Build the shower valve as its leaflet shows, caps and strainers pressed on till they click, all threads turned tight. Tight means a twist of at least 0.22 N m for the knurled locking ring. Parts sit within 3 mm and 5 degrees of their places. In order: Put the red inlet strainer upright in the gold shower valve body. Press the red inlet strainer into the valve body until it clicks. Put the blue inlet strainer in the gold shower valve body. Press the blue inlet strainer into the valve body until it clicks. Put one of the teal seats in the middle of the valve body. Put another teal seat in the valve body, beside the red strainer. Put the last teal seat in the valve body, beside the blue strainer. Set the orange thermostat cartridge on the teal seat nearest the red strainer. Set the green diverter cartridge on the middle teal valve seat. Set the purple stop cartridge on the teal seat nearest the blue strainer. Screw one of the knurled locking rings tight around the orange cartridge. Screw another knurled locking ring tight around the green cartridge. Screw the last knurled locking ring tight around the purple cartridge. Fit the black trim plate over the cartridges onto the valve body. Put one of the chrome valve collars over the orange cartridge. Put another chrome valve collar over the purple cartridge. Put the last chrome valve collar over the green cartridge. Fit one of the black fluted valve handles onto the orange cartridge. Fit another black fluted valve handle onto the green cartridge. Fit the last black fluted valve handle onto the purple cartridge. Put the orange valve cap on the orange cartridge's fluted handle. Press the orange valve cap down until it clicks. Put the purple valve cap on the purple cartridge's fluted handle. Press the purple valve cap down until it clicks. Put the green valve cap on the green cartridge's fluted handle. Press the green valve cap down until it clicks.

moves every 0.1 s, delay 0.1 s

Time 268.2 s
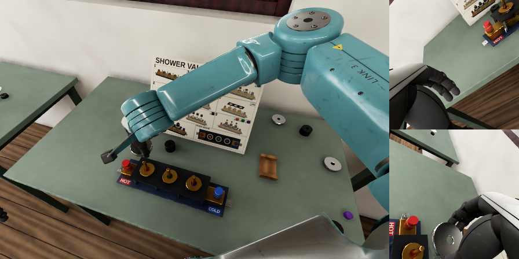C550 R465603325500600500445500584051t515513625i524579625m506579625e547536327 L386615273500600500487500401056t515489624i524418626m506417625e374533187 E481550

R498503499
hold
hold
R500510500
R500520500
R500529500e498516499
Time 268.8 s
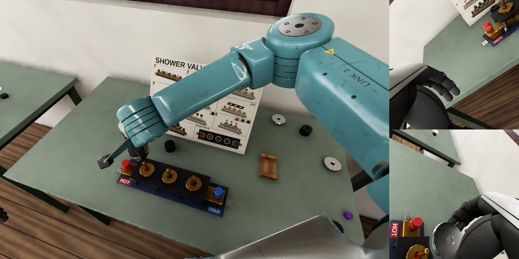C550 R463606324500600500445500583051t515513625i524579625m506579625e544538327 L386615273500600500487500401056t515489624i524418626m506417625e374533187 E481550

R500532500e496517498
R500529500e497516498
R500522500
R500514500
R500508498
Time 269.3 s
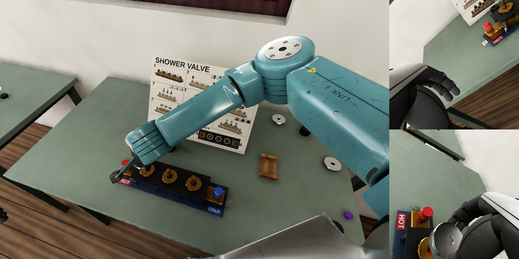C550 R463621324500600500445500583051t515513625i524579625m506579625e543547326 L386615273500600500487500401056t515489624i524418626m506417625e374533187 E481550

R500504499
R500503501
R500502502
R500501502
R499500501
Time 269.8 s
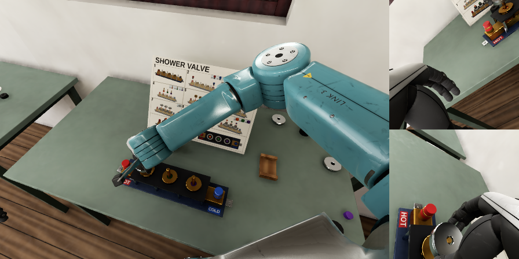C550 R463624324500600500445500583051t515513625i524579625m506579625e542549325 L386615273500600500487500401056t515489624i524418626m506417625e374533187 E481550

R499500499
R500500498
R501500498
R502501499
R502501500
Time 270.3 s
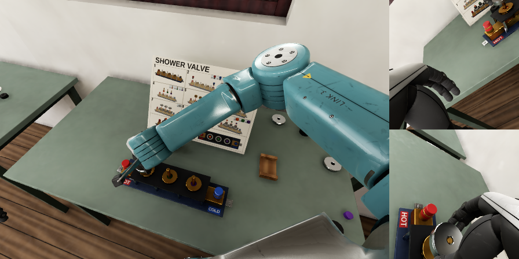C550 R463624324500600500445500583051t515513625i524579625m506579625e542549325 L386615273500600500487500401056t515489624i524418626m506417625e374533187 E481550

R500501501
R499504501
R500512500
R500519500
R500522500e496513496
